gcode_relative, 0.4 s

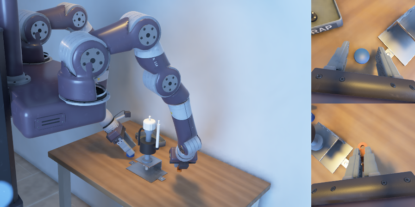R 501 -103 75, 36 57 -74, 84 -53 0, 11. L 451 148 34, 51 -42 -75, -63 -77 1, 58. Base. Camera -337 -982 803, 58 72 -37, 79 -60 6

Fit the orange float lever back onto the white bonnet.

T1 G91 G1 X2.0 Y32.0 Z91.9 A0.1 B0.3 C14.6 S0.3
T2 G91 G1 X-0.5 Y0.4 Z-2.0
